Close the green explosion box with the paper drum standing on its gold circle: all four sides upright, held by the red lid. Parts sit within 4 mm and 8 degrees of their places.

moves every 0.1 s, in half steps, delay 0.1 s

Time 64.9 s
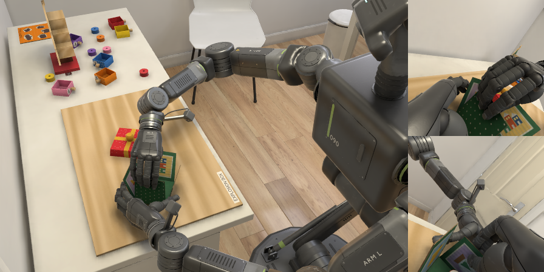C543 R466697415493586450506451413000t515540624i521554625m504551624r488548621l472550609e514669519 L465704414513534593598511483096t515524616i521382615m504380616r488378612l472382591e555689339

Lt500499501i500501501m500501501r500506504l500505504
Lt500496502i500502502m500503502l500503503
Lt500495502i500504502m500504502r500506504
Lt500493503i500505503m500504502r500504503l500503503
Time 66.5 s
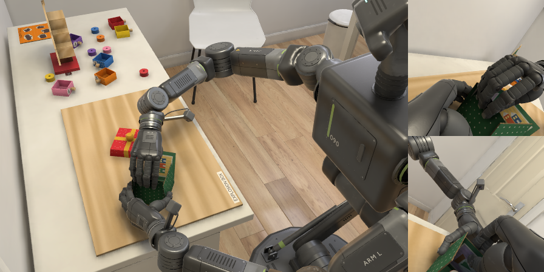C543 R466697415493586450506451413000t515540624i521554625m504551624r488548622l473550609e514669519 L465705414513534593598511483089t515502624i521399625m504397624r488395621l472397603e556689339

Lt501472501m500517501r500515500l500510505
L502498502500500500500t500490502i500502500m500500499r500503500l500502501
Lt499503500i500502500m500497500
Lt499500500i500501500m500495499r499495500
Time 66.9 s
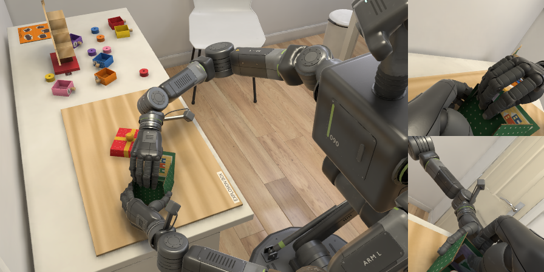C543 R466697415493586450506451413000t515540624i521554625m504551624r488548622l473550609e514669519 L465704414513534593598510483088t515504625i521400625m504403625r488403622l472403606e555689339

Lt499495501i500505501r499498500
Lt499492501i499506501m499500500
Lt499488502m500502501r500501500
hold
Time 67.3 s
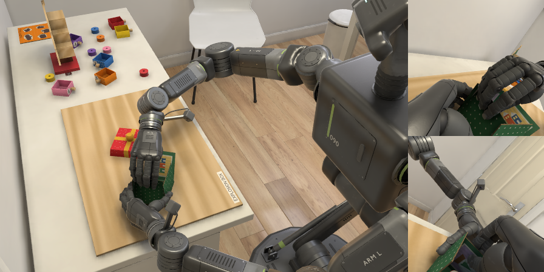C543 R466697415493586450506451413000t515540624i521554625m504551624r488548622l473550609e514669519 L465704414513534593598510483088t514504625i520402625m504401625r487401622l472403606e555689339

hold
Lt497499500i501501501m500501500
Lt497500499i502502501
Lt497497500i502504502r500501500
Lt497492501i501507502
Lt498485502i500508502
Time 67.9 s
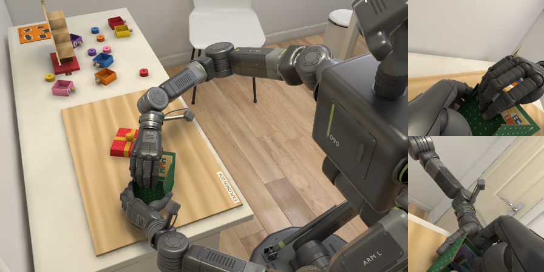C543 R466697415493586450506451413000t515540624i521554625m504551624r488548622l473550609e514669519 L464704414513534593598510483088t513504624i522401626m504402626r487402622l472403606e555689339

Li499510501
Lt502500500i499499500m500505500r500505500l500505502
Lt502501500i499499500
Rt500507497i499495498l498500500 Li500501500m500499500l500502501
Lt501492501i500507501m500499500r501500500
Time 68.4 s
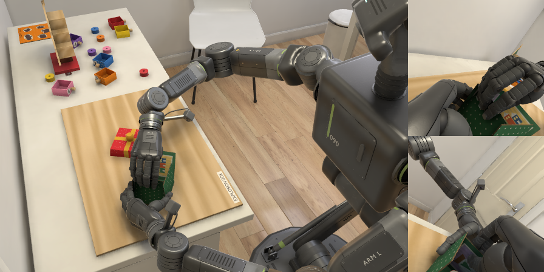C543 R466697415493586450506451413000t515540624i521554625m504551624r488548622l473550609e514669519 L464705414513534593598511483090t514506624i521399625m504404625r487405621l473409608e555689339

Lt500485502i500509501m500501500
Lt500481502i500510502m500504500r500501500
Lr500502500
Lt500482501m500505500l500501500
Li500510501r500503500
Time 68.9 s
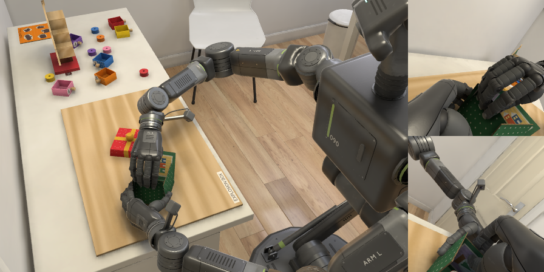C543 R466697415493586450506451413000t515540623i520554625m504551624r488548622l473550609e514669519 L465705414513534593598510483085t514503624i521402625m504404625r488405621l473406608e555689339

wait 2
Rt500505499i500497499m500499499l498500500
R504500498t500502500i500499500r500500499l499500500
R504498498t500499500i500501500m500501500r500501500l500501500
R504496498t500499500i500501500m500501500r500502500 Lt499483502i500508502
R504486496t500498499i500502499m500502500r500502500l500502500
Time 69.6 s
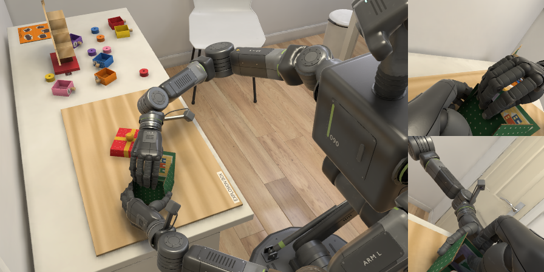C543 R466697415493587451506451413000t515539624i520555625m504552624r487549621l473550609e514669519 L465705414513534593598510483085t514503624i521403625m504404625r487405621l473407607e555689339

R504474498t500497500i500502500m500503500r500503500l500503500
R502460498t500494500i500506500m500508501r500507500l500505500
R502452500t500488500i500512501m500514501r500513500l500513500
R500446504502500500500t500481499i500516500m500514500r500518501l499522500
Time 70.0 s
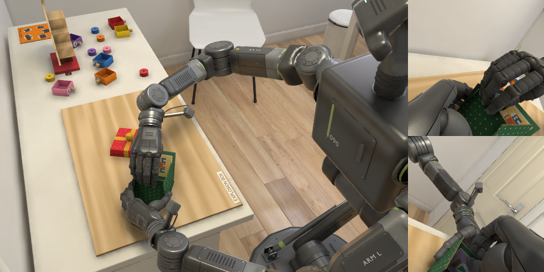C543 R466692415493587451506451413010t515532624i520559625m504557624r488554621l473555609e513666519 L464704414513534593598511483085t514504625i521402625m504404625r487405621l473407607e555689339

R495444514506502498500t500481499i500515500m500515500r500519500l499520500
R486452533512504497500t500491501m500511501r500513500l500514500 Lt498482501i500509501
R479464551518506497500t500499501r500508500e499464512
R472478566522508495500e503464516
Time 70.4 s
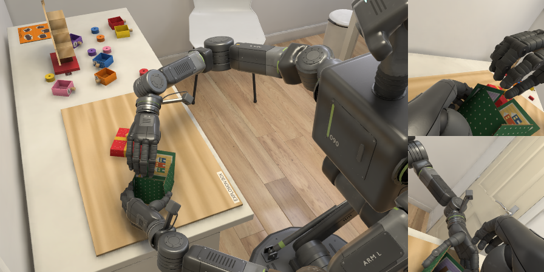C543 R465683419494589455504455411045t515515624i520575625m504575625r487574622l473577609e512661521 L465704414513534593598511483085t514503624i521403625m504404625r487405621l473407607e555689339

R469488574522508495500l500501500e505470516
R463492584522508495500e507476514
R462496591524506495500e505480510
R458498595526508494500e500476506
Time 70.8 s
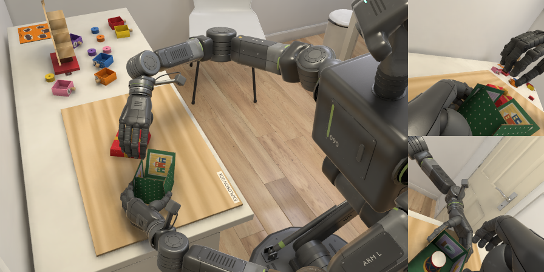C543 R458681435495595469498469405044t515517624i520576625m504576626r487577622l473579609e514655524 L464704414513534593598510483085t513503624i521403625m504404625r487405621l473407607e555689339

R460508595528508494500
R461514589528508494500
R465520582526508496500
R468522570522508497500
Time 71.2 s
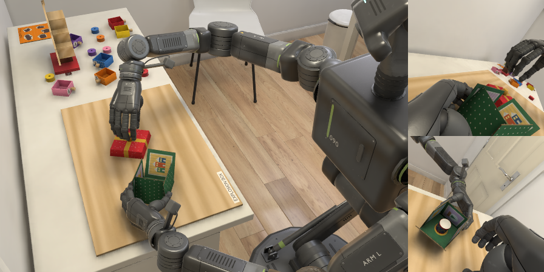C543 R450683453498599486492486401044t515517624i520576625m504576626r487577622l473579609e513652524 L464704414513534593598510483085t513503624i521403625m504404625r487405621l473407607e555689338

R474522560520506497500
R481518547516504497500
R486512537512504499500
R493506520506502500500
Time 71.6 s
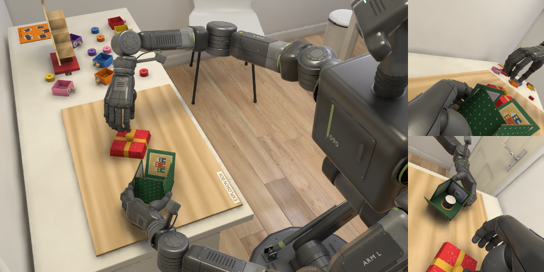C543 R444688465500600498488498401044t515517624i520576625m504576626r487577622l473579609e513652523 L464704414513534593598510483085t513503624i521403625m504404625r487405621l473407607e555689338

hold
hold
hold
hold
hold
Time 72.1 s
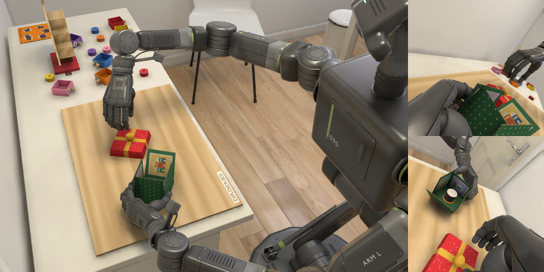C543 R444688467500600500487500401044t515517624i520576625m504576626r487577622l473579609e512652523 L464704414513534593598510483085t513503624i521403625m504404625r487405621l473407607e555689338

hold
R502496496 Lt497483501m501504500r500503501
hold
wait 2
R504520500
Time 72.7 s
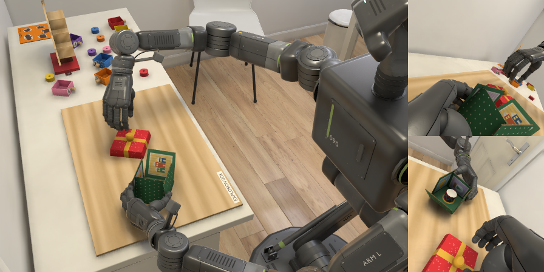C543 R444688467500600500487500401044t515517624i520576625m504576626r487577622l473579609e512652523 L464704414513534593598510483085t513503624i522403625m505404625r487405622l473407607e555689338

R504542498
R504554498
R504550498
R504542498
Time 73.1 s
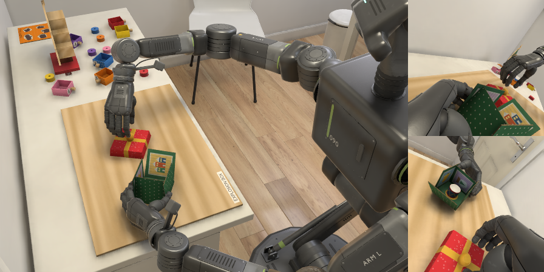C543 R444697467500600500487500401044t515517624i520576625m504576626r487577622l473579609e513655523 L464704414513534593598510483085t513503624i522403625m505404625r487405622l473407607e555689338

R504536500
R502528500
R502522500
hold
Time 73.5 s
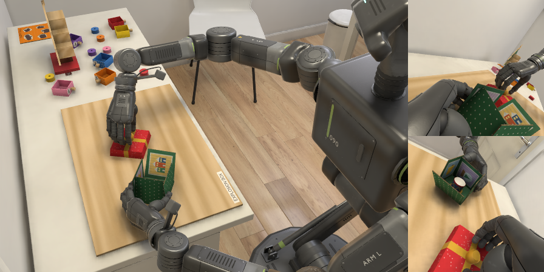C543 R444704467500600500488500401044t515517624i520576625m504576626r487577622l473579609e513658523 L464704414513534593598510483085t513503624i522403625m505404625r487405622l473407607e555689338

hold
R502498500502500500500
hold
hold
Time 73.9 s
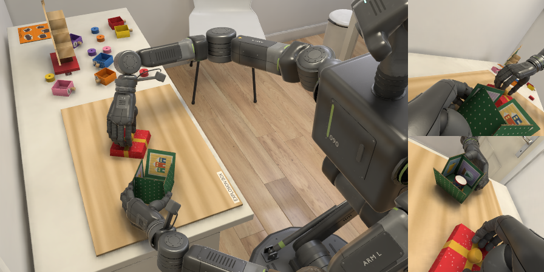C543 R444704467500600500488500401044t515517624i520576625m504576625r487577622l473579609e513658523 L465704414513534593598510483085t513503624i522403625m505404625r487405622l473407607e555689338

Rm501501500
Rt500506500i501495500m500494500r500494500l500495500
Rt500512500i501489500m500488500r500488500l500490500
Rt500512500i500489500m500488500r500487500l500489500 Lm500504500r500502500
Rt500511500i500489500m500489500r500494500l500489500
Rt501505498i500497499m500498499r500495500
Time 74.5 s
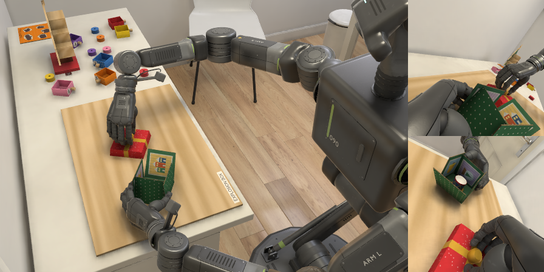C543 R444704467500600500488500401023t515527625i521566625m504565626r487565622l473569609e513658523 L465704414513534593598510483085t513503624i522403625m504404625r487405622l473407607e555689338

Rt501511497i500496499m500497499r500496500l500495500
Rt502515495i499494498m500496498
Rt501514496
R502488498t501514496i499492498m500494498r500498500l500498500e500490500
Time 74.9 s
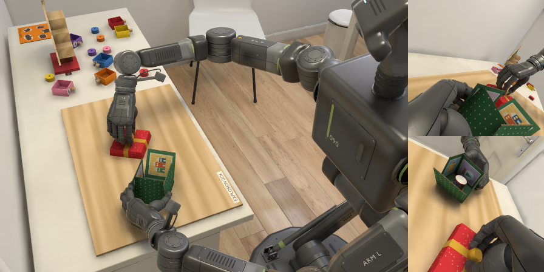C543 R444705467500600500488500401017t515532624i521563625m504564625r487561622l473562609e513658523 L465704414513534593598510483085t513503624i522403625m504404625r488405622l473407607e555689338

R504470498498500500500t500511497i500493498
R504446498t500508498i500494499m501495499
R506432498498500500500
R510418493496500502500
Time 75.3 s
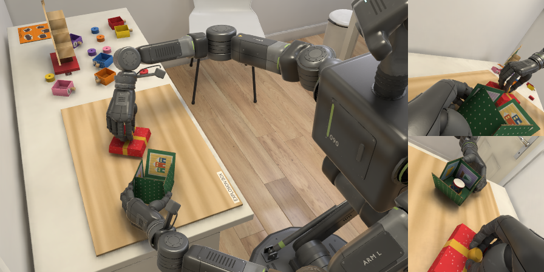C543 R444698467500600499487499401017t515531624i521563625m504564626r487559622l473561609e513654524 L464704414513534593598510483085t513503624i522403625m504404625r488405622l473407607e555689338

R515408489i500495498
R531414480488502503500
R550436467478504503500
R567464456470506504500t500510497m500495498
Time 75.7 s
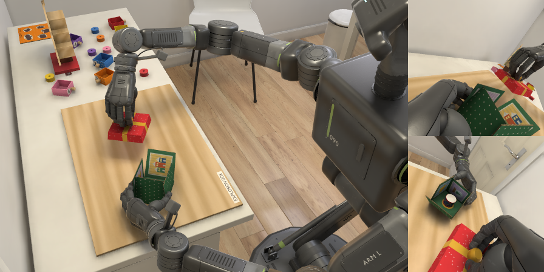C543 R448682464498600494487494401017t515531624i521562625m504564626r487559622l473560609e516651527 L464704414513534593598510483085t513503624i522403625m504404625r488405622l473407607e555689338

R583484445468506504500t500511497i499494498
R585494443470506504500t500513496
R579496447476504503500t501514496i499493498m500494498
R565498454480502501500
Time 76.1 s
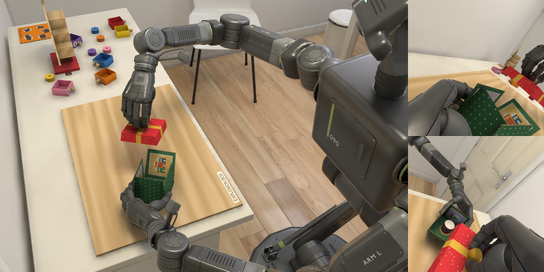C543 R462679453495597475483474405016t515531624i521562625m504564626r487559622l473560609e526651537 L465704414513534593598510483085t513503624i522403625m504404625r488405622l473407607e555689339

R552498463486502501500t501512496r500498500l500499500
R537498476490502501500t500509498i500494499
R519498487
R508498496
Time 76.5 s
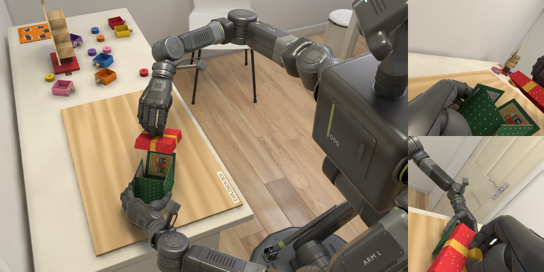C543 R471679447493594466482466408016t515531624i521562625m503563626r487557622l473560609e530650540 L465704414513534593598510483085t513503624i522403625m504404625r488405622l473407607e555689339

Rt500510497m501495498
hold
R502500498498500500500
R499518490492498502500
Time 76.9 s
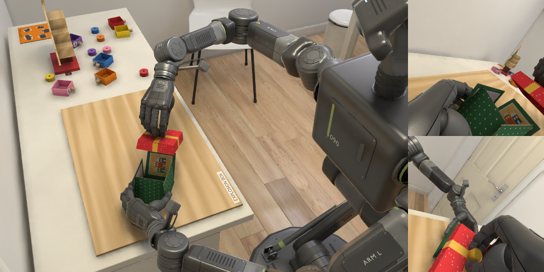C543 R472679446494594466482465408016t515531624i521562625m504563626r487557622l473560609e530650540 L465704414513534593598510483085t513503624i522403625m504404625r488405622l473407607e555689339

R499538482484496505500
R499546480 Lt499483501i500508501m499504500
R499536484494500502500e494508494
R497518476e485506489
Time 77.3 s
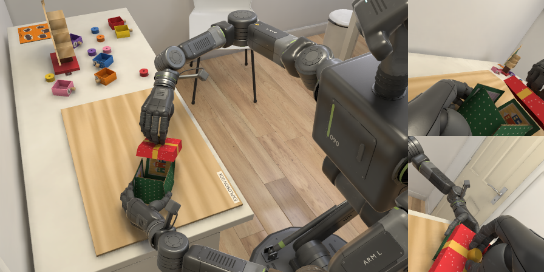C543 R471686443492591459485458410017t515531624i521562625m504563626r487557622l473560609e530652539 L464704414513534593598510483085t513503624i522403625m504404625r488405622l473407607e555689339

R496504466504500500500e475506482
R495490456514500497500
R493482450522500497500
R493478446524500497500
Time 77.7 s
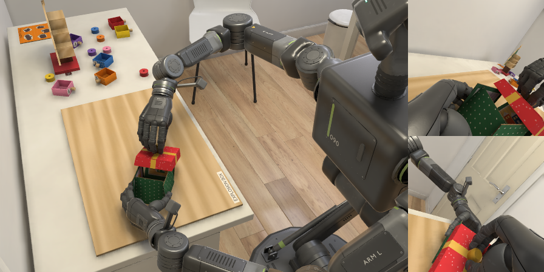C543 R470687437494593464484463408017t515531624i521562625m504563626r487557622l473560609e523653534 L465704414513534593598510483085t513503624i522403625m504404625r487405622l473407607e555689339

R493482446524500497500
R493486450522500497500
R493490454520502497500
R496494462518500497500
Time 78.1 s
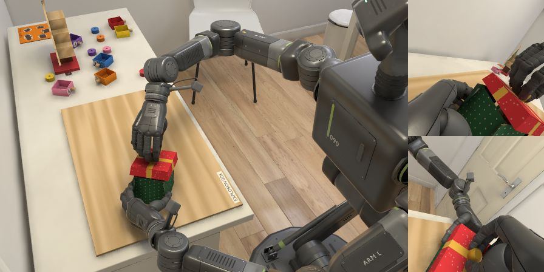C543 R468685428496598479483478404016t515531624i521562625m504563626r487557622l473560609e513653524 L464704414513534593598510483085t513503624i522403625m504404625r487405622l473407607e555689339

R496498470518500497500
R499502478518500497500
R499504484520500497500
R501504488518500497500
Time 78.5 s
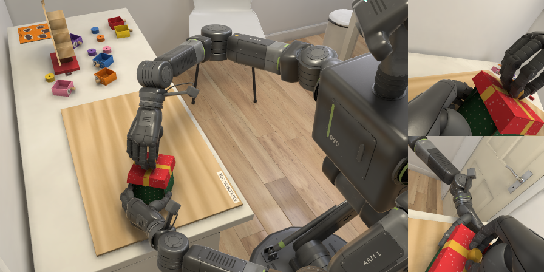C543 R467685423499600491483491402016t515531624i521562625m504563626r487557622l473560609e507652516 L464704414513534593598510483085t513503624i522403625m504404625r487405622l473407607e555689339

R501504490516500497500
R502510494512500499500 Lt497483501m501504500
R502512498
R502514498
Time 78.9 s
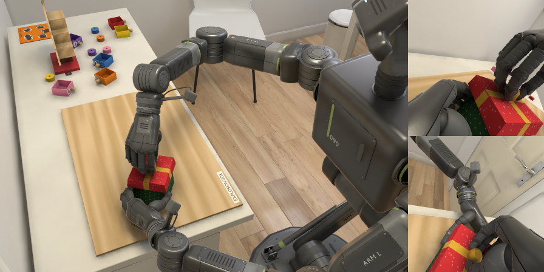C543 R467687422500600500483500402017t515531624i521562625m504563626r487557622l473560609e505652512 L464704414513534593598510483085t513503624i522403625m504404625r488405622l473407607e555689339

R502512500
hold
Rt500513496i500495498
Rt500515496i500494498
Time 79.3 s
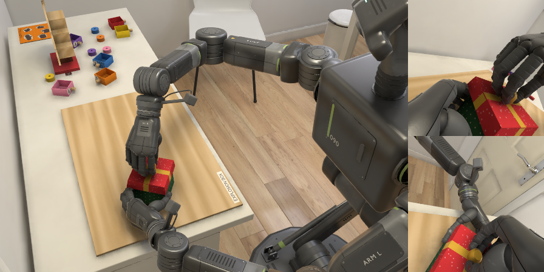C543 R466688422500600500483500402016t515530624i521561625m504562625r487557622l473560609e505652512 L464705414513534593598510483085t513503624i521403625m504404625r487405622l473407607e555689339

Rt501517495i499493498m500495499
hold
Lt498491501i500504501m500502500r500501500
Ri500493497 Lt501500500i501500500m500501500r500501500
L504494498t500501500i500499500m500499500r500499500l500499500
Lt500502500i500499500m500498500r500498500l500498500
R504504500 L504492498t499502500i501498500m500497500r500497500l500497499
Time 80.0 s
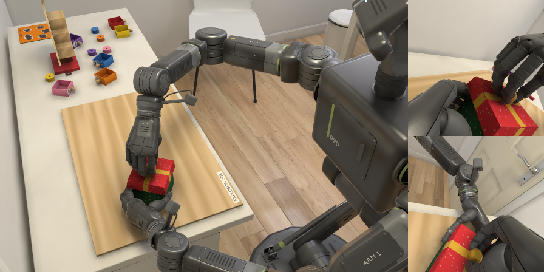C543 R466689422500600500483500401016t515530624i521561625m504562625r487557622l473560609e505652513 L465705414513534593598510483088t514505624i520401625m504403625r487404621l472406607e555689338

L502492498t499502500i501498500m500497500r500497500
L499492490t500507499i502495500m500492500r500491500l500492496
R504506500 L497492476t501511496i502486496m500487497r500486497l499486492
L496494462t502510496i502486495
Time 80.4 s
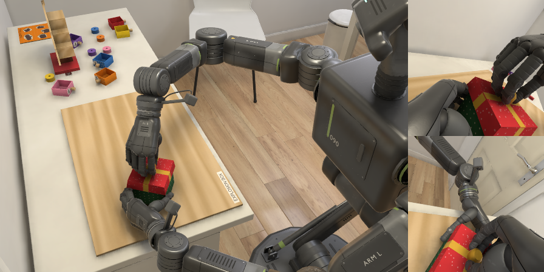C543 R467688421500600500483500401016t515531624i521561625m504562625r487557622l473560609e505652513 L464704413513534593598510483096t513511623i520396624m504397625r487397622l473401605e555688338

L493494452i502488494e499488484
L493494444i502493496l500497498
L492492436t502500500i500498499
L490482434i500500499
